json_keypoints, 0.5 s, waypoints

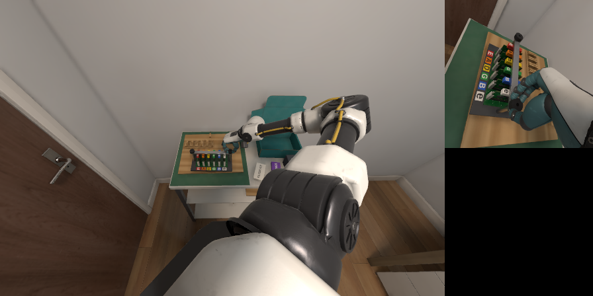R 364 -471 124, -1 0 -100, 92 39 0, 16, tips 15 28 124, 25 58 125, 5 61 125, -10 42 56, -22 41 52. Base. Head -47 49. Camera 43 -63 753, 44 -48 -76, -74 -68 0
{"arm": {"points": [364.4, -471.0, 244.2, 346.9, -477.7, 124.2, 380.4, -463.6, 124.1], "thumb": [14.8, 28.2, 123.6], "index": [24.6, 58.2, 125.3], "middle": [4.9, 60.8, 125.1], "ring": [-9.8, 41.6, 56.3], "little": [-21.7, 41.0, 51.6]}, "base": [0.0, 0.0, 0.000], "head": [-0.827, 0.862]}

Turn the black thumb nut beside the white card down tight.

{"arm": {"points": [361.5, -474.2, 244.1, 347.1, -493.0, 124.2, 375.3, -456.6, 124.0], "thumb": [14.1, 22.9, 123.7], "index": [23.8, 62.8, 125.2], "middle": [4.8, 65.5, 124.7], "ring": [-9.8, 40.6, 56.3], "little": [-21.3, 40.7, 51.8]}, "base": [0.0, 0.1, 0.000]}
